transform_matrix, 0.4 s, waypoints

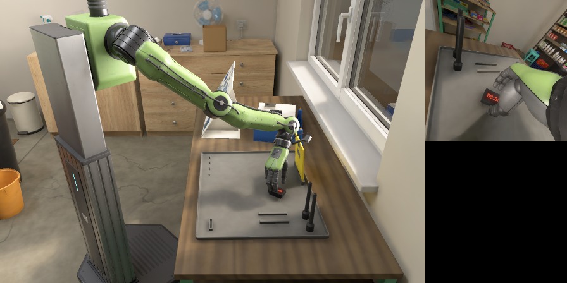R 367 -579 50, -1 -14 -99, -99 -14 3, 50, tips 15 15 125, 23 79 125, 6 79 125, -10 40 66. Base. Camera -496 -1189 825, 58 65 -49, 74 -67 -2
matrix: 0.147 -0.989 -0.012 0.367 -0.979 -0.144 -0.141 -0.579 0.138 0.032 -0.990 0.050; gripper: 0.050; thumb: 0.015 0.015 0.125; index: 0.023 0.079 0.125; middle: 0.006 0.079 0.125; ring: -0.010 0.040 0.066
base: 0.000 0.000 0.000

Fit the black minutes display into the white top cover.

matrix: 0.150 -0.989 -0.009 0.363 -0.979 -0.147 -0.141 -0.578 0.139 0.030 -0.990 0.035; ring: -0.010 0.040 0.065
